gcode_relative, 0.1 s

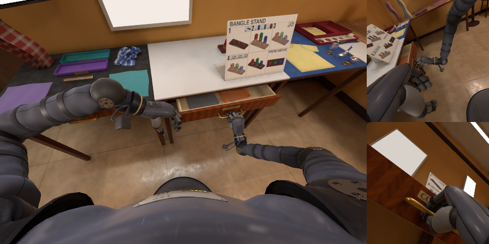R 549 -306 680, 95 15 -27, 27 4 96, 0, tips 14 43 122, 22 49 124, 5 47 122, -11 49 119, -28 53 110. L 330 30 912, -21 -18 -96, -35 93 -10, 29, tips 15 -25 124, 21 -69 125, 4 -69 125, -13 -69 122, -28 -71 109. Base. Head -3 58. Camera 120 -4 1303, 53 -3 -85, -5 -100 0

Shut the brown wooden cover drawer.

T1 G91 G1 X6.9 Y1.1 Z-0.1
